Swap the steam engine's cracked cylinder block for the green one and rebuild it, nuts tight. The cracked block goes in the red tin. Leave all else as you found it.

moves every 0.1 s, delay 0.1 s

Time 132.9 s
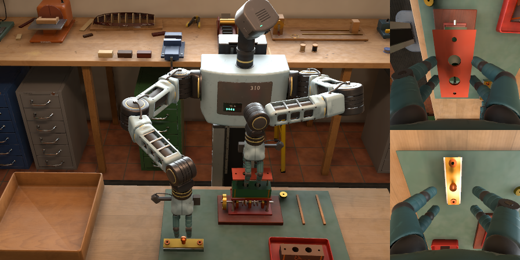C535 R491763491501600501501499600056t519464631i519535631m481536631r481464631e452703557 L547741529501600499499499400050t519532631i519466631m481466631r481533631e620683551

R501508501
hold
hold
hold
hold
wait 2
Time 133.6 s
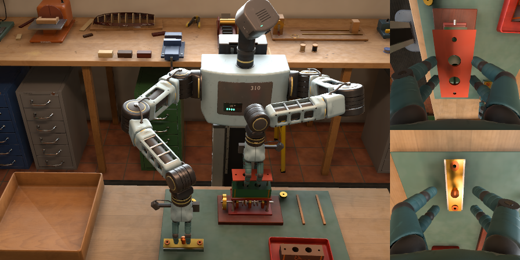C535 R491767491501600500501500600056t519464631i519535631m481536631r481464631e452704557 L547742529501600499499499400050t519532631i519466631m481466631r481533631e620683551

R502499501 L502500501
hold
R502499501
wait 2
L501501501
L502502500500501500500
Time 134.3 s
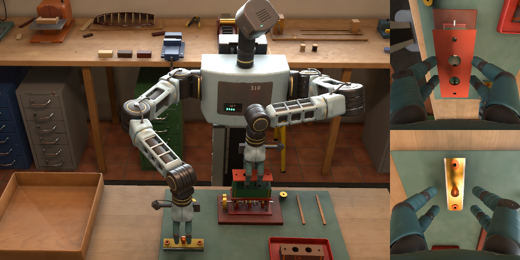C535 R491767491501600500501500600056t519464631i519535631m481536631r481464631e452704557 L547742529501600499499499400050t519532631i519466631m481466631r481533631e621683551

L502503500
L501504501
L500504501
L500503501
hold
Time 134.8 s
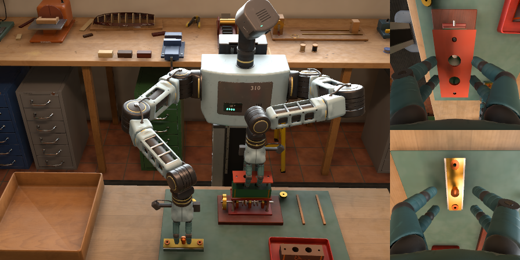C535 R491767491501600500501500600056t519464631i519535631m481536631r481464631e452704557 L548744529501600499498499400050t519532631i519466631m481466631r481533631e621684550

hold
hold
L502501502496500504500
L503502503492500508500
L503503503492500508500
L502503503495500505500
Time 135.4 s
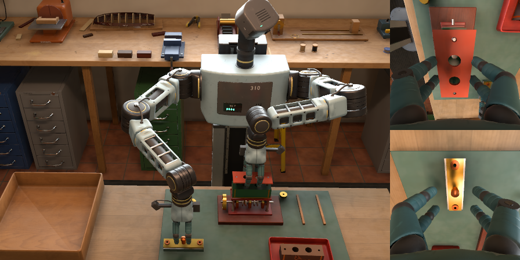C535 R491767491501600500501500600056t519464631i519535631m481536631r481464631e452704557 L548745529495600494498493400050t519532631i519466631m481466631r481533631e625684552

R501503502 L501504502498500503500
R500509501 L501505501
R501518501 L501506501t500487498i500522495m500522495r500478495
R501524501500500501500 L501507501
R501525502 L501508501502500497500
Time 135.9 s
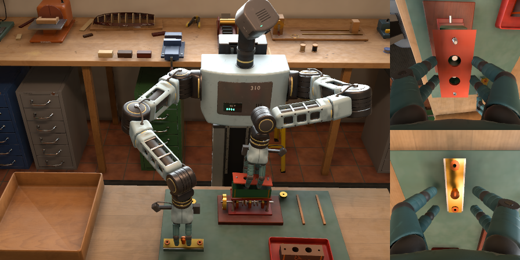C535 R491771491501600500501500600056t519464631i519535631m481536631r481464631e453706556 L548747529491599491498490400050t519532631i519466631m481466631r481533631e627685552

R501522502 L500508500505500494500
R500517501 L499509500507500493500
R500514501 L499509500506500493500
R500510501 L500507500
R501506502t500506500i500494500m500494500r500506500 L501505501502500498500t500490499i500517497m500516497r500484497
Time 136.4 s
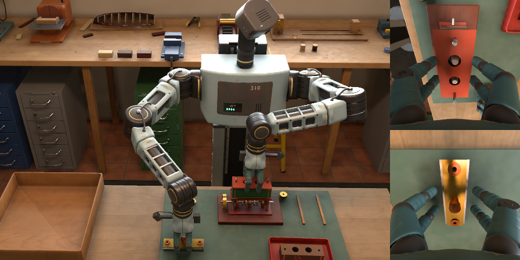C535 R491780491500600500501500600056t519464631i519535631m481536631r481464631e454709556 L548751529500600498498498400050t519532631i519466631m481466631r481533631e621687549

Rt500505500i500493500m500493500r500507499 L501503501t500497499i500506499m500506499r500495499
R501500501t500520496i500470492m500470492r500530492 L501502501t500501500i500499500m500499500r500501500
Rt500505500i500495500m500495500r500505500 Lt500503500i500497500m500497500r500503500
Ri500499500m500499500r500502500 Lt500505500i500495500m500495500r500505500
Rt500516496i500475492m500476492r500525492 Lt500508500i500493500m500493500r500507500
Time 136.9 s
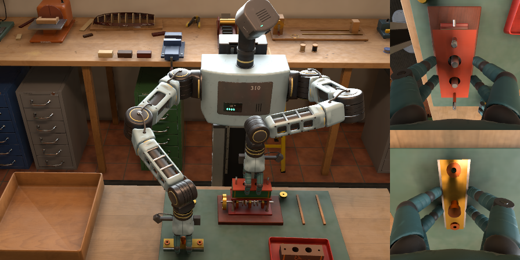C535 R491781491500600500501500600039t519472630i519527630m481527630r481472631e454710556 L548752529501600499498499400055t519535631i519464631m481464631r481535631e621688549

Rt500531487i500456476m500456476r500545476 Lt500506500i500495500m500495500
Rt500537481i500449465m500449465r500552465 Lt500503500i500498500r500503500
R500498501t500531485i500453471m500454471r500547472 L500498501
R500493502t500528488i500457475m500457476r500543476 L500494501
R501486502t500526490i500459478m500459479r500540479 L500487502
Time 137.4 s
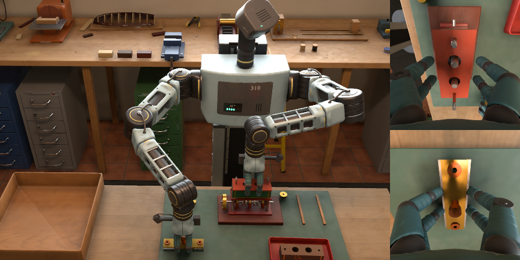C535 R491781491500600500501500600035t519475630i519525630m481525630r481474630e454710556 L548752529501600499498499400067t519541631i519459631m481459631r481541631e621687549

R501475502t500525491i500460480m500461480r500539480 L501474502
R502464502t500524491i500462481m500462481r500538481 L503464503499499500500
R504450503t500523492i500462482m500463482r500537482 L510462508499495500500e508481509
R508441506i500463483r500536483 L520468516500491500500
R518441513 L535481525500484500500
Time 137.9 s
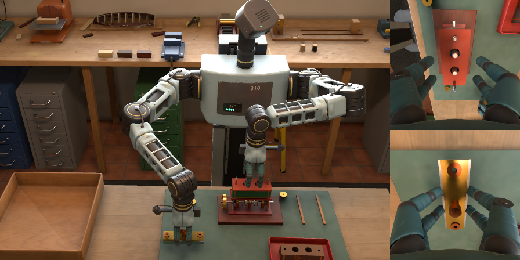C535 R492767491500600500501500600035t519474630i519526630m481526630r481474630e452703557 L549740530500600498501498400067t519541631i519459631m481459631r481541631e624681553

R529446520 L547493532501479500500
R538452526t500522492m500464483 L554501536501476500500
R543456529 L555505537501475500500t500494500i500506500m500506500r500494500
R545460531r500535484e514478497 L550510534501472500500t500488500i500512500m500512500r500488500
R546463532e517479496 L541516529501470499500t500488500i500512500m500512500r500488500
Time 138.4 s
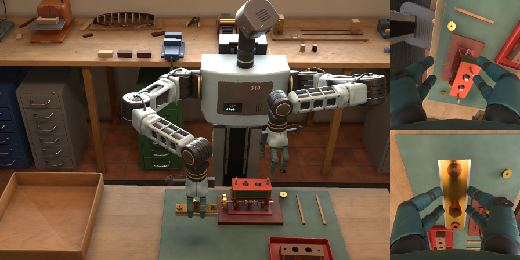C535 R505745500499600500501501600035t519474630i519526630m481526630r481474630e454693557 L570737544500600498534499406061t519538631i519461631m481461631r481538631e646681565

R548470534 L529523521501465499500t500499500i500502500m500502500r500498500
R551478536 L518527513501461499500t500488498i500520496m500520496r500481496
R553488537 L511530508501458500500t500496500i500505500m500505500r500496500e508507505
R554496538 L507533506501459500500t500483496i500525493m500524493r500475493
R553500538 L505538505500465500500t500502501i500496501m500496501r500504501
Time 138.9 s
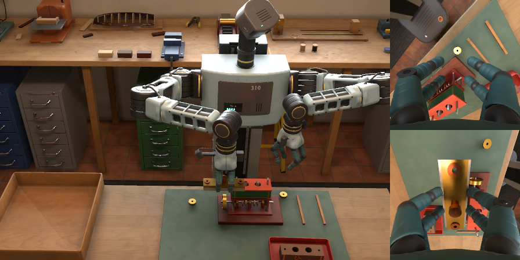C535 R528735515499600500501500600035t519474630i519526630m481526630r481474630e464687554 L581749551500600500579499439031t519525630i519478630m481477630r481523630e654685570

R550501536 L504544504500473500500
R541503529 L502547503500484500500m500489503
R531505522 L501546503500492500500
R518508514 L499536502
R508509508 L499524502
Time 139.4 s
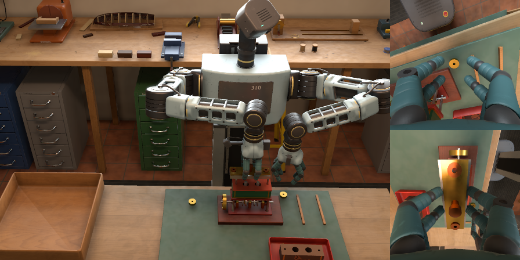C535 R547737528499600500501500600035t519474630i519526630m481526630r481474630e475686551 L582769552501600501595499467036t519527631i519474631m481474631r481526631e653693566

R501507504 L499512502e498502497
hold
hold
L499499501
hold
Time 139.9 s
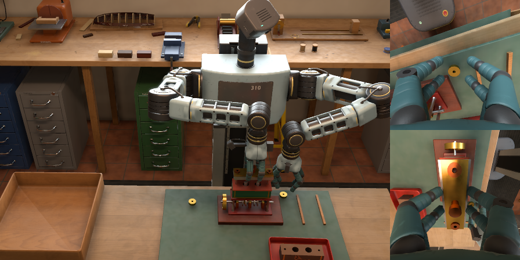C535 R548740529500600500501500600035t519474630i519526630m481526630r481474630e475687551 L582773552501600500595499467037t519527631i519474631m481474631r481526631e653693566

hold
R499498501
R498498501 L498499501
hold
R498498501
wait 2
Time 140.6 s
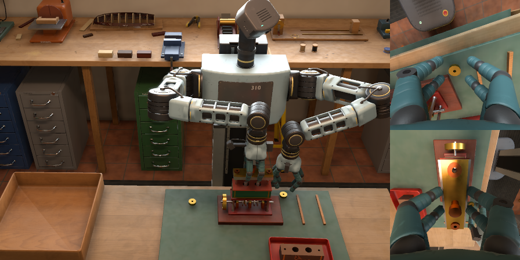C535 R547740529500600500501500600035t519474630i519526630m481526630r481474630e474687551 L582773552501600500595499467037t519527631i519474631m481474631r481526631e652693565

hold
R499499502
R499500502499501502500
R499502502498501502500
R499502501
R500503501498500501500
R500503502498500502500
